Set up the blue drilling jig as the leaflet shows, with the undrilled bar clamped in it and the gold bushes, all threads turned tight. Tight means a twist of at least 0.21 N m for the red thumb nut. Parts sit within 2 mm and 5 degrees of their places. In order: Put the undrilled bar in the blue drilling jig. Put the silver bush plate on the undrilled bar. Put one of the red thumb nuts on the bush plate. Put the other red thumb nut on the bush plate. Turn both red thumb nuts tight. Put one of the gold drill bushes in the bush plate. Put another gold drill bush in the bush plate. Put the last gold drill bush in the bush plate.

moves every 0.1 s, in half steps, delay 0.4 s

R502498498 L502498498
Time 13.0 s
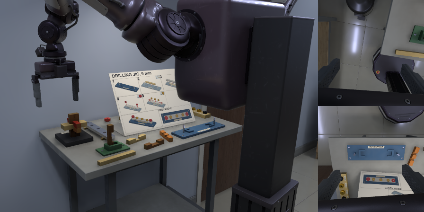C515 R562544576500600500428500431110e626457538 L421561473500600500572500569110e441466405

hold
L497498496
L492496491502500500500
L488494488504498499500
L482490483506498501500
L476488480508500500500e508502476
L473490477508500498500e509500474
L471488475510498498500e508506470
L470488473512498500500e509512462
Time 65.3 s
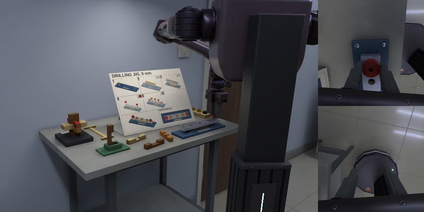C515 R644585589500600500581500442047e704491554 L570608598500600500552500415029e505506585

hold
L498494498
L498476498
L494454501
L482434510500498500500
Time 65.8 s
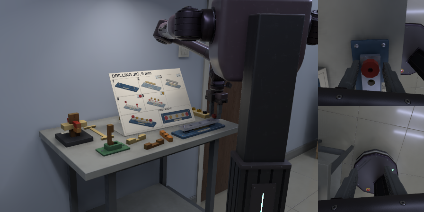C515 R644585589500600500581500442047e704491554 L570608598500600500552500415041e506506585

L465420519500498500506e468444490
L452416526500498500500e462424485
L443414531e467412478
L441414534500498500500e466420472
L443414533e466438470
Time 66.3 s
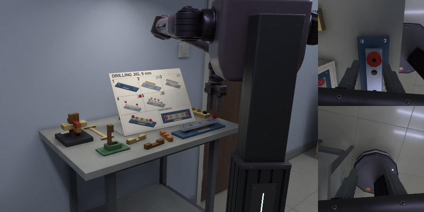C515 R644585589500600500581500442047e704491554 L567595600500600500553500415041e500497584

L443416533498498500500e472440469
L439418534e479438465
L438420537500498502500e483438463
L434424539500496500500e487444464
L429432544500496500500
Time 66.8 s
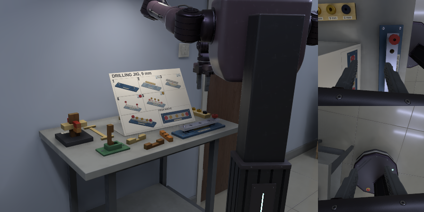C515 R644585589500600500581500442047e704491554 L551571610500600500555500416047e490477576

L424442547
L418452552500498502500
L415462555
L413470556500498500500e508492500
L413476556500496500500e516494507
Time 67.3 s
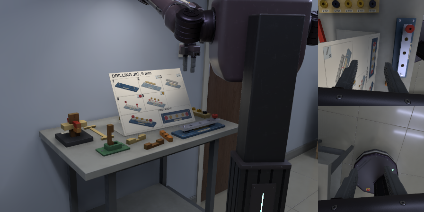C515 R644585589500600500581500442047e704491554 L533552621500600500557500418047e485464566

L413488556e520504517
L412506552e519516523
L417534543502498502500e513528526
L427562533502496502500e503544528
L444584517e493556526
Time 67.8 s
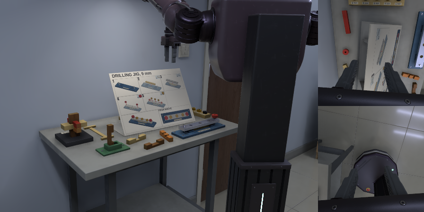C515 R644585589500600500581500442047e704491554 L509544637500600499559499419047e486463566

L460596502500496500500e487556519
L469602496e485562515
L473602495502498502500e484568513
L473604495502498502500e486574511
L473602495e494580513
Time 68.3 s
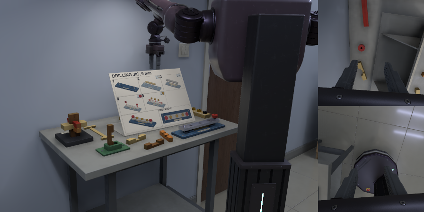C515 R644585589500600500581500442047e704491554 L491562645500600499561499420047e485474572

L475602495500498500500e505578515
L476600494500496500500
L485592497502498500500
L493584497
L498566498
